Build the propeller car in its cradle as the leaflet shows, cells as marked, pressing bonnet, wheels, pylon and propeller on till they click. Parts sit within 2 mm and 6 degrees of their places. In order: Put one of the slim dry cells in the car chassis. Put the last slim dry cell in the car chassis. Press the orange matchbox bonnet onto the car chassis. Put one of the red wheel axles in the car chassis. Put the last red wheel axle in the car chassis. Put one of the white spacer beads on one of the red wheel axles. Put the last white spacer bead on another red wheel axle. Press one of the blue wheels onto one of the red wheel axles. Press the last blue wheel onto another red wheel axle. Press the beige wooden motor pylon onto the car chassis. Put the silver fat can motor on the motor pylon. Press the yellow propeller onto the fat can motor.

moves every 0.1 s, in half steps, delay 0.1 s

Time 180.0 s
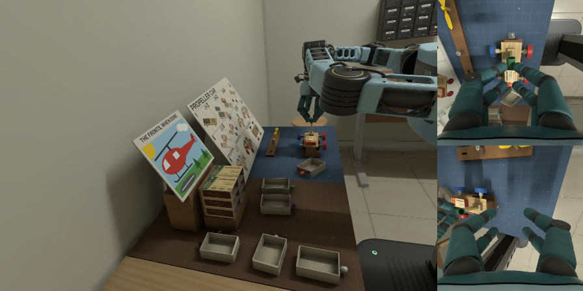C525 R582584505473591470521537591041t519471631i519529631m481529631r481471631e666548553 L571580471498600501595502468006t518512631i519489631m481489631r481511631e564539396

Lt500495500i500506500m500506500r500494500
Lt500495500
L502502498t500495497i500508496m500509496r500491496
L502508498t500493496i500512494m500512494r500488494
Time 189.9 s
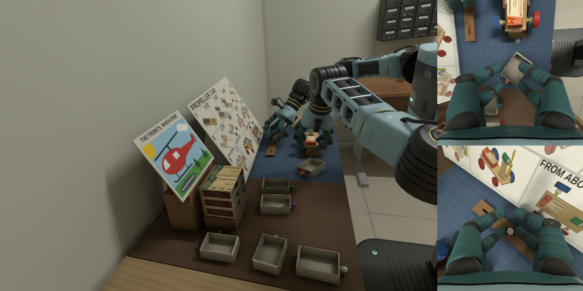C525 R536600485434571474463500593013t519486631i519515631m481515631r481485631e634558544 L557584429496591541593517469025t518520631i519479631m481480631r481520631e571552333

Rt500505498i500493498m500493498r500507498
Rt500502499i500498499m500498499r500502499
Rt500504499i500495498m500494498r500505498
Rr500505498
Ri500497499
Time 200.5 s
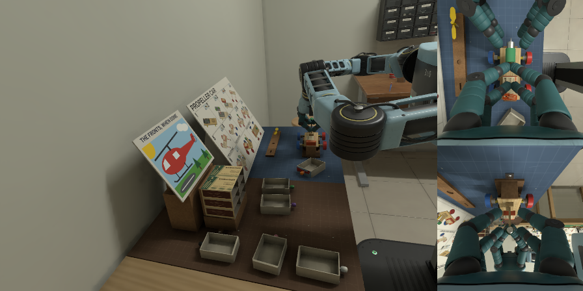C525 R575587485480569431596500472023t519480631i519520631m481520631r481480631e657557552 L569586467513591540595500468000t518506631i519493631m481495631r481508631e559552370

R479448541542420497500t500503500i500497500m500497500r500503500
R465456533550406502500t500504498i500494498m500494498r500506498 Lm500503498
R457466525552400506500t500499500i500501500m500501500r500499500 Lt500494497i500510495m500509495r500491496
R457476519552400514500t500499501i500501501r500499501e380444440 Li500509496m500508496r500492496e500502500
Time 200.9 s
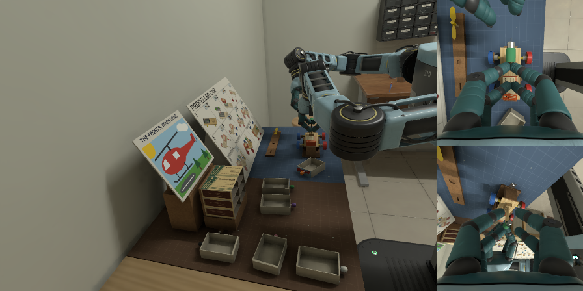C525 R572580492508584446599501516013t519485630i519515630m481514630r481485630e641554548 L569586467513591540595500468000t518506631i519493631m481495630r481508631e559553370

R459482519551400522500m500502501e410426445 Lt500493497i500511495m500510495r500490495
R461486519547398530500e443414456 Lt500492497i500513494m500512495r500488495
R463490521543398537500e467430469 Lt500490496i500515493m500514493r500486494
R465494523537398541500e487456484 Lt500489495i500517492m500516492r500485493
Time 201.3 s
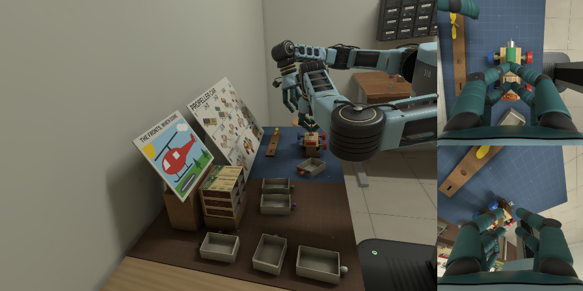C525 R565577496518596479573502568017t519483632i519517631m481516631r481483631e624544539 L569586467513591540595500468000t518505630i519494630m481496630r481507630e559553370

R465498523530398545500e504480500 Lt500488494i500519490m500518490r500483491
R465500523522398549500e525496517 Lt500490495i500516492m500514492r500486493
R467504525516400552500 Lt500497499i500506498m500504498r500496498
R469508525506400554500 Lt500498499i500504498m500503499r500497499
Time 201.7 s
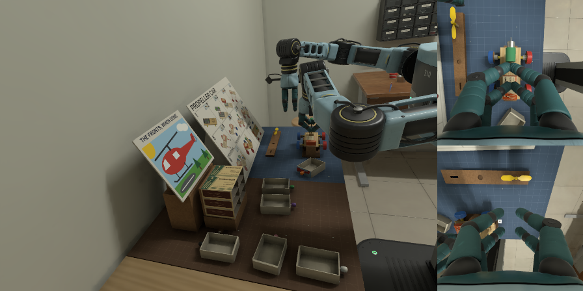C525 R558577501497600499523501597017t519483632i519517631m481516631r481483631e624538538 L569586467513591540595500468000t518505630i519494631m481496630r481507630e559553370

R469514527500400554500 Lt500498499r500497499
R469520527490400552500 Lt500498499m500503499
R471528527484400551500 Li500504498m500503498r500497498
R473536525476400549500
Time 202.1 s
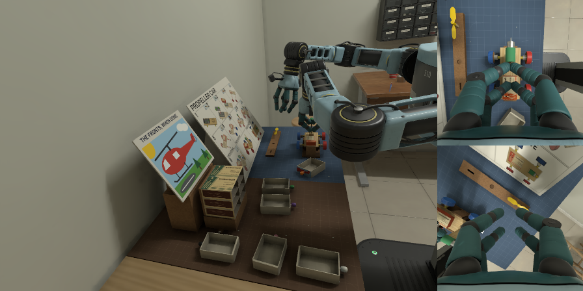C525 R552580505471595488465501594017t519483632i519516631m481516631r481483631e633543545 L569586467513591540595500468000t518506631i519493631m481495631r481508631e559553370

R475546523469400545500 Lt500498499
R475556521461400539500
R473564517459404533500 Lr500497499
R478564505465426525500
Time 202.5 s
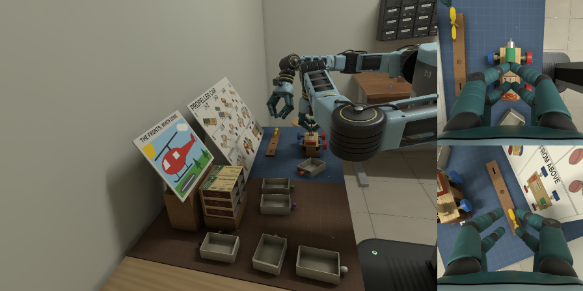C525 R548588508467582452419502558017t519483632i519516631m481516631r481483631e641552548 L569586467513591540595500468000t518506631i519493631m481495630r481509630e559553370

R486556494475450517500
R494536490
hold
Lt500498499
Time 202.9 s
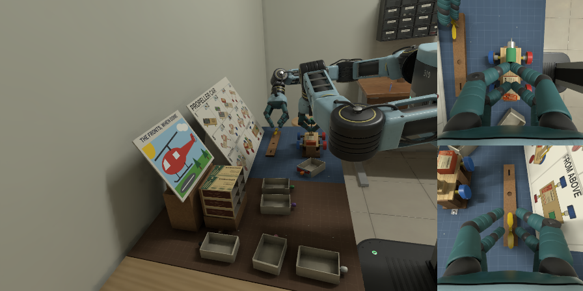C525 R545596507477571433406500533017t519483632i519516631m481516631r481483631e635560545 L569586467513591540595500468000t518506631i519493631m481495630r481509630e559553370

hold
hold
R500506494
R498512490
R498516490500498500500
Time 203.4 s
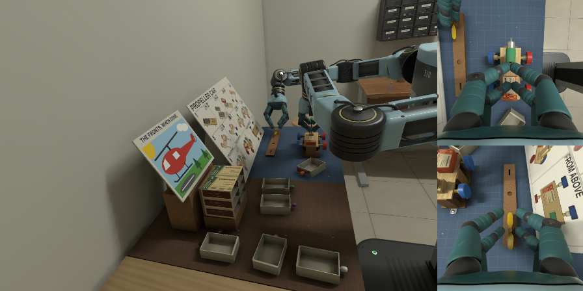C525 R545597507477571433405500533017t519483632i519516631m481516631r481483631e635561544 L569586467513591540595500468000t518506631i519493631m481495630r481509630e559553370

R498518492
R498516496
R500512498 Li500503498
Lr500496499
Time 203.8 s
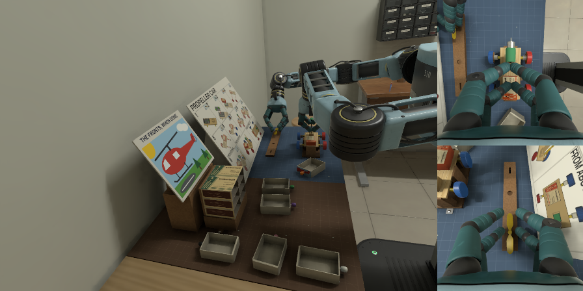C525 R544600506478571433405500532017t519483632i519516631m481516631r481483631e634562543 L569586467513591540595500468000t518506631i519493631m481495630r481509630e559553370

Lm500504499
Lt500499499
Rt500506500i500494500m500495500r500505500
hold
Rt500506500i500494500m500495500r500505500 Lt500498499
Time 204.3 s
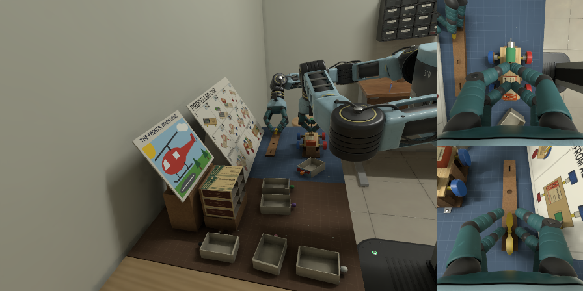C525 R544601506478571433405500532015t519485632i519515631m481515631r481484631e634562543 L569586467513591540595500468000t518506630i519493630m481496631r481509631e559553370

Rt500503499i500497499m500497499r500503499
Rt500505498i500494498m500495498r500506498
Rt500501500i500499500m500498500r500503500
hold
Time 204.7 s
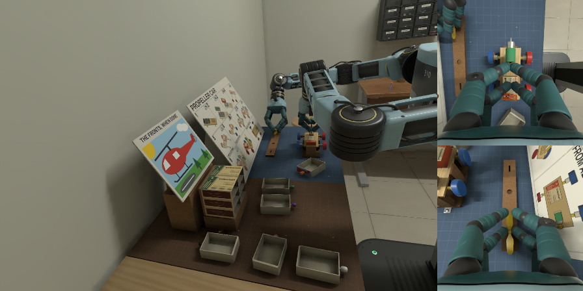C525 R544601506478571433405500532002t519491631i519509631m481510630r481489631e634562543 L569586467513591540595500468000t518506630i519493630m481496631r481509631e559553370

Rt500498501
Rt500499500 Lm500503498
Rr500503499
hold
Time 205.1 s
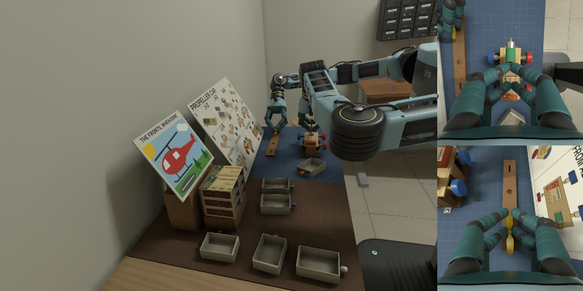C525 R544601506478571433405500532002t519491631i519509631m481510631r481489632e634562543 L569586467513591540595500468000t518506630i519493630m481496631r481509631e559553370

Li500504499
R502494498502502500500m500498500r500504499
R504470496508516498500
R508442496516532493500
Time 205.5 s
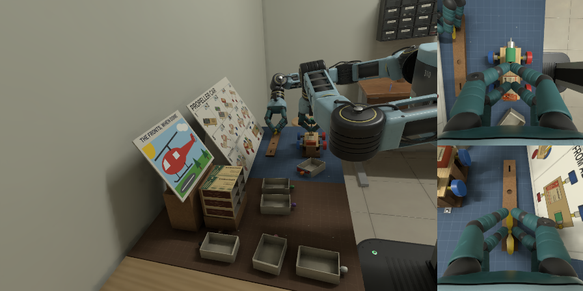C525 R544600506478571433405500532002t519490631i519509631m481510631r481489632e634562543 L569586467513591540595500468000t518506630i519493630m481495630r481508631e559553370

R516424491526556487500
R522422487533578479500m500497499
R526428485535592471500
R527436483533600465500m500496499
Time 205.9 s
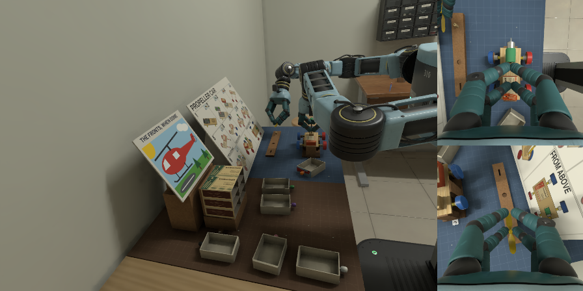C525 R546591505467580451417500556003t519490631i519509631m481511632r481490632e639555547 L569586467513591540595500468000t518506630i519493631m481495630r481508631e559553370

R529444483529602459500r500503498
R531452483523604455500m500496498
R536460485516604453500m500496498
R540470485510602450500
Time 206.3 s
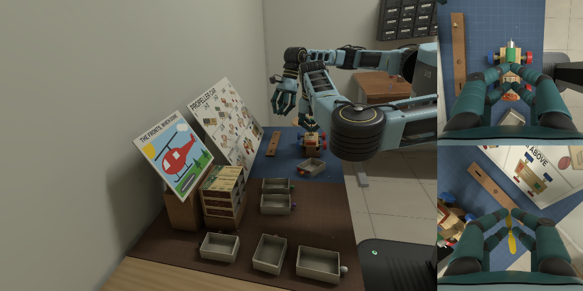C525 R551581504468594485461501592003t519490631i519509631m481510632r481490631e635545546 L569586467513591540595500468000t518506630i519493631m481495630r481508631e559553370

R542478485502602448500m500496498e443464460 Li500503498
R543486483494602446500r500504499e451474464
R546492484486602448500
R548496484480602451500
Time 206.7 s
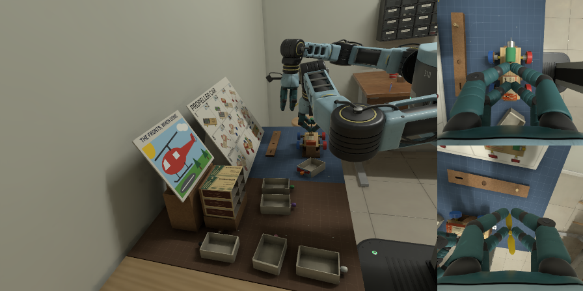C525 R558577502492600500520502598003t519490631i519509631m481510631r481490631e626539540 L569586467513591540595500468000t518506630i519493630m481495630r481508631e559553370

R550500486472600455500
R550504488467600459500
R552510488459600465500
R554516488455600469500
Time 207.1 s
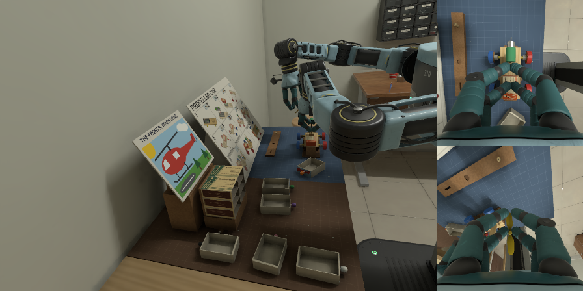C525 R566577499514598484571501570003t519490631i519509631m481510631r481490631e626540540 L569586467513591540595500468000t518506630i519493630m481495630r481508631e559553370

R554526490449602478500
R550536488447602484500
R543546481446602492500m500496499r500505498e642534545
R537550471446596498500
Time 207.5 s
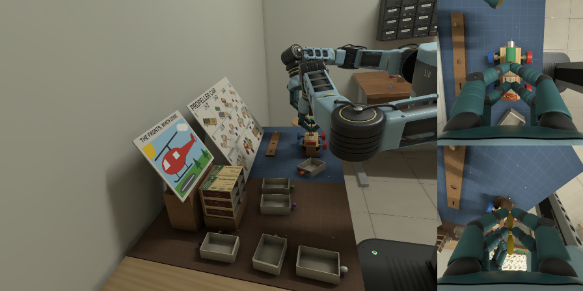C525 R574581497508587452598502519003t519490631i519509631m481510631r481490631e641547548 L569586467513591540595500468000t518506630i519493630m481495630r481508631e559553370

R521538461458576501500
R505522458472550503500
R497510466484526503500
hold
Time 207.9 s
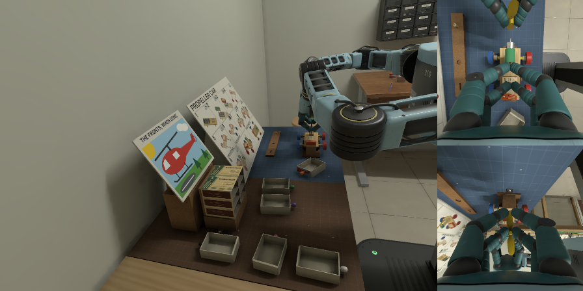C525 R578588491481573435596501473003t519490631i519509631m481510631r481490631e660550553 L570586467513591540595500468000t518506630i519493630m481495630r481508631e559553370

hold
Rm500495498
hold
R500498496
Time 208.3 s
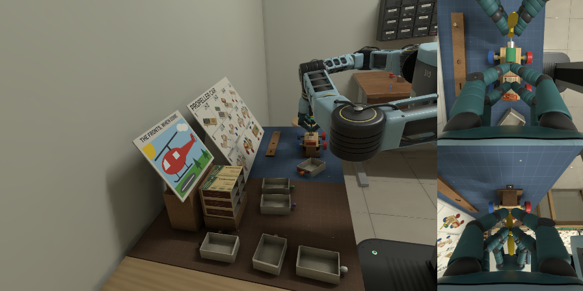C525 R577589489478571433595500468003t519490631i519509631m481510631r481490631e661551553 L569586467513591540595500468000t518506630i519493630m481495630r481508631e559553370

R498500496498498502500
R498502494492496504500
R498502494490494504500
hold
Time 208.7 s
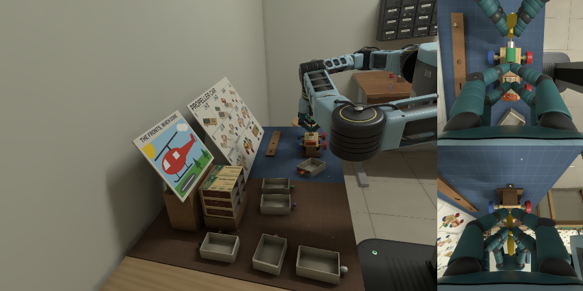C525 R577589489478570432595500469003t519490631i519509631m481510631r481490631e661551553 L569586467513591540595500468000t518506630i519493630m481495630r481508631e559553370

hold
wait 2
R502500496
R502500494
hold
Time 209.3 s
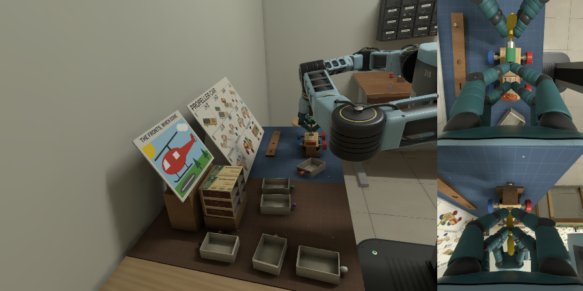C525 R576589488478567429596501471003t519490631i519509631m481510631r481490631e661552553 L569586467513591540595500468000t518506630i519493630m481495630r481508631e559553370

hold
Rm500495498
hold
hold
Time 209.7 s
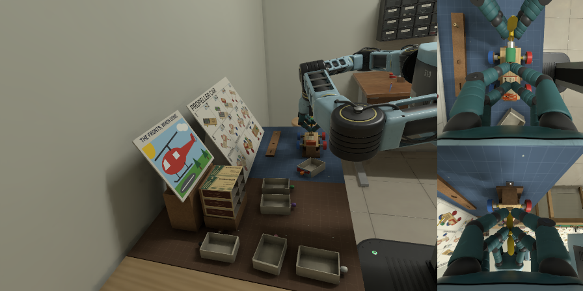C525 R576589488478567429596501471003t519490631i519509631m481510631r481490631e661552553 L569586467513591540595500468000t518506630i519493630m481495630r481508631e559553370

R500498496
hold
R498498490
R498498486
